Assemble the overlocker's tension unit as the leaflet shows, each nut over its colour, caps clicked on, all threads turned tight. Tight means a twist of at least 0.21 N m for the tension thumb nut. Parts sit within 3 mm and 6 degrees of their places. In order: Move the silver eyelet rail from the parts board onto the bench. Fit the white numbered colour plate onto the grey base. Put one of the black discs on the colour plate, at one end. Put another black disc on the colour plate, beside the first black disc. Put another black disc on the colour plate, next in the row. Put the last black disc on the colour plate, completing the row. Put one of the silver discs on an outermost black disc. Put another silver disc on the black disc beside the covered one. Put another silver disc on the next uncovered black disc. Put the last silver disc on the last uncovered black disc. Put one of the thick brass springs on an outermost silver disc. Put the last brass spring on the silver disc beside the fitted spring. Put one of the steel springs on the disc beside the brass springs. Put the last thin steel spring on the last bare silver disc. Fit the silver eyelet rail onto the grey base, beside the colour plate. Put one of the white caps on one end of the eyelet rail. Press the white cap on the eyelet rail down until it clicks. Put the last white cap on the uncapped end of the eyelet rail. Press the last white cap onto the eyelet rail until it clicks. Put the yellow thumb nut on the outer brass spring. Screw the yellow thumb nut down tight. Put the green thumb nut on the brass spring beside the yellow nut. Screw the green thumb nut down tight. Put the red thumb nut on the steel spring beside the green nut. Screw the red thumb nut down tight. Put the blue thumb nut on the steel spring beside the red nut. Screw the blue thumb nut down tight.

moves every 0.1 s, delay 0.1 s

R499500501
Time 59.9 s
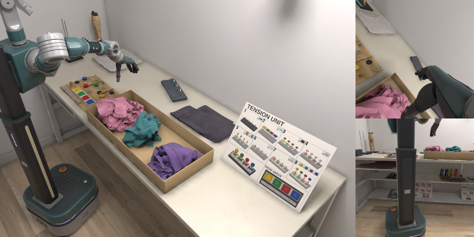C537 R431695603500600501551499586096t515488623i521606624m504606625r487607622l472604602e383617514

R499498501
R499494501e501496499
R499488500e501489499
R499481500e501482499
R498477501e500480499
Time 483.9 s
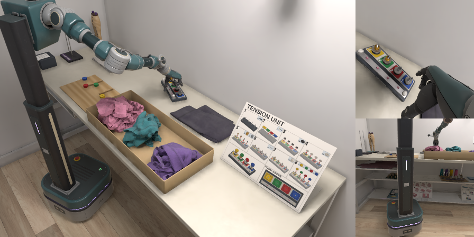C537 R495733636500600500588500548071t515489623i516606624m505544577r490540566l479539560e431652560

hold
hold
R491495500500501499500t500511502i500496501
R482491501t500517502i500490501
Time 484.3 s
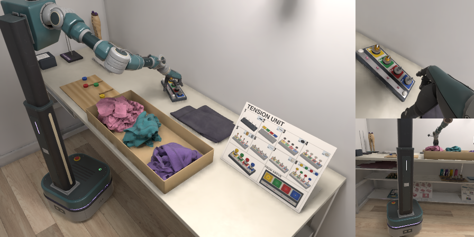C537 R494733636500600500588500548069t515490623i515603625m506543574r490540566l479539560e431652559

R469491501500503500500t500517501i500488501
R459494502500504500500t500513500i500491500
R450498502499505500500t500512500i500490500
R445499503500506500500t500507500i500489500
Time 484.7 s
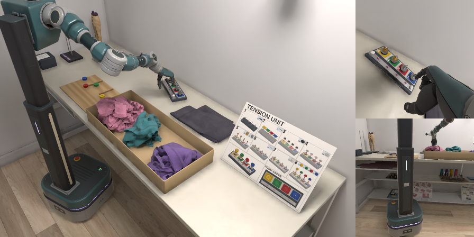C537 R479731637500600500590500543042t515509624i515589626m506543574r490540566l479539560e426654553

R444499503500506500500t500507500i500490500e480516488
R443500503500506500500i500491500
R444500503499506500500i500496500
R443500503500506501500t500502500i500496500
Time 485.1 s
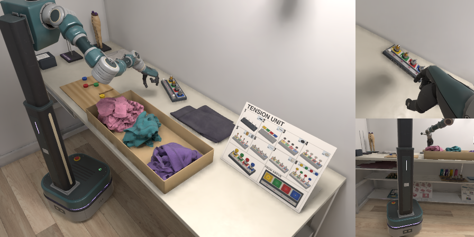C537 R457730638501600500594499535030t515516624i515577626m506543574r490540566l479539560e416662549

R444500504500506501500t500502500i500495499e478521498
R444502503500506500500t500510499i501488498m500500498r500501498l500500498e477522500
R444505504499506500500t500501500i500498500m500501500r499500500l500499500e475525503
R444507504499505500500i500504500m500500501r500500501
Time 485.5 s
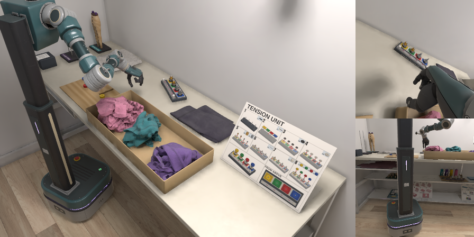C537 R434731639501600500596499526020t515522624i516569625m506543573r490540565l479539559e406672549

R445509504500505501500m500500501l500500501
R445510503500506501500
R445511503500506500500e463524507
R445511503500506500500e463521509
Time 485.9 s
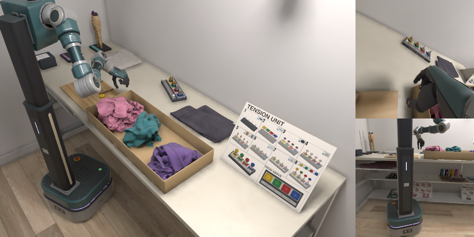C537 R412735641500600500598500518027t515518624i515576625m506543574r490540566l478539560e391683552

R445512503500506500500e462519509
R447514503499506500500e461516509
R453516503499505500500e465513509
R462518503500504500500e472509507
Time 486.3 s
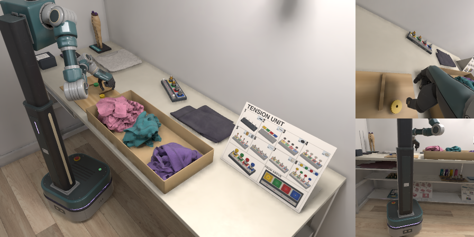C537 R391740642501600500599499510027t515518624i515576625m506543574r490540566l478539560e376690556

R476518502e484505504
R489516501500501501500
R497509500
R499503500
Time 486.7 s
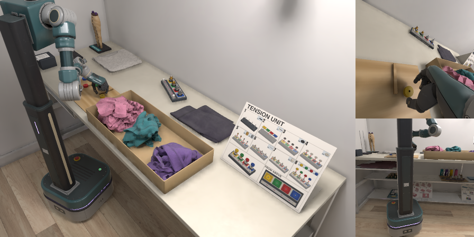C537 R384746642500600500600500508027t515518624i515576625m506543574r490540566l478539560e371692557

hold
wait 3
R501501501
R501501502
hold
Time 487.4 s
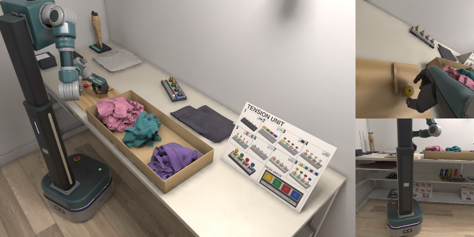C537 R384747642500600500600500508027t515518624i515576625m506543574r490540566l478539560e371692557

R499500501
hold
R499501500
R499506500
R500512500
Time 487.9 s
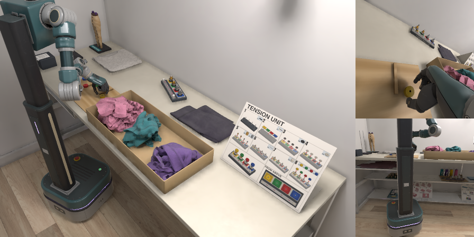C537 R384747642500600500600500508027t515518624i515576625m506543574r490540566l478539560e371692557

R500515501
R499514501
R499508501
R499503500
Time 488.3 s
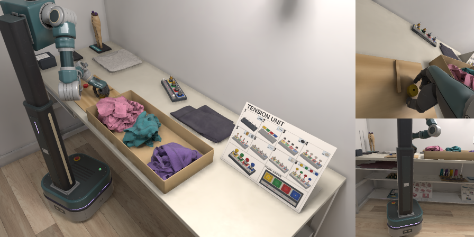C537 R384752642500600500600500508027t515518624i515576625m506543574r490540566l478539560e371692558

Rt500503500i500498500
Rt500509500i500493500
Rt500511500i500489500
Rt500501500i500497501
Rt501509498i501493499m500500499r500500499l501500499
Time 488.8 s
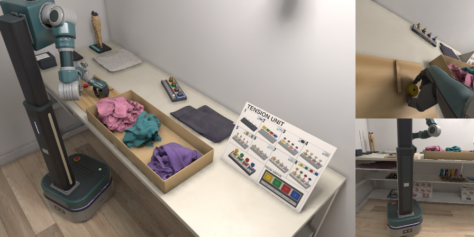C537 R384752642500600501600500508018t515524625i515570625m506543574r490540566l478539560e371692558

Rt501516496i502487497m500500497r500500497l501500497
Rt501521495i502483495
Rt501517495i502483495m500500497r500500497
Rm500500497r500500497l500500498
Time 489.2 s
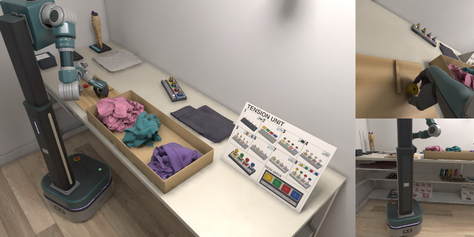C537 R385752642500600501600500508014t515527624i515568625m506543571r491540564l479539557e371692558

Rt502516496m500500497l501500498
Rm500500497r500500497l501501498
R498500500m500500497r500500497l500501498
R499492501
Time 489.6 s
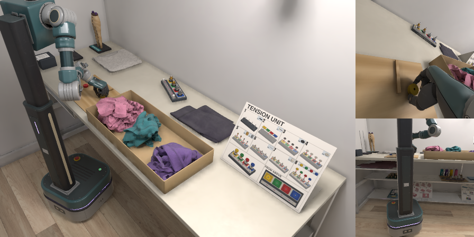C537 R385752642500600501600500508014t515527624i515568625m506543568r491540560l479540555e371692558

R501483502i502483495m500500497r499501497l500500498
R510474505500498500500e511499500
R519471509500496500500m500501498l500501498e520499502
R533473514500493500500e530499506
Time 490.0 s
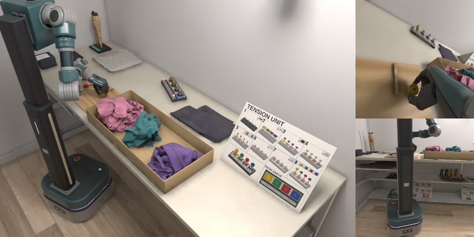C537 R387745643500600500600500510014t515527624i515568625m507544564r490541557l479540552e374692558

R541479518500491500500t502517495m500501498r500501499e535498508
R547485520500490500500e539496509
R548488521500490500500e539494510
R548489521500490500500r500502499e539492510
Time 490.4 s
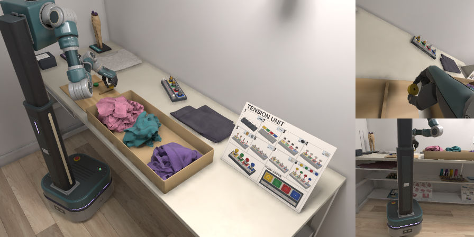C537 R404737650500600500597500522015t515527624i515568625m506545562r490541556l478541551e389691562

R548489521500490499500e539490510
R549489520500490499500
R549490520500490500500
R548492520501490500500
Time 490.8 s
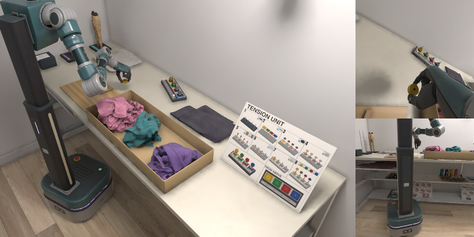C537 R425733659500600500593500536014t515527624i515568625m507545562r490543556l478541551e404687567

R548494520501490500500
R549496520500490500500
R549498520500491500500e529485515
R549499521501491499500
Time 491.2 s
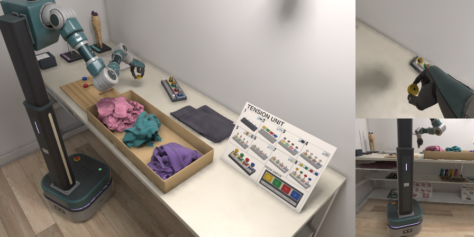C537 R445731667499600499587501549014t515527624i515568625m507545562r490543556l478541551e416681573

R549499520501490499500
R549499520501490500500
R548500519501490500500
R548500519500490499500
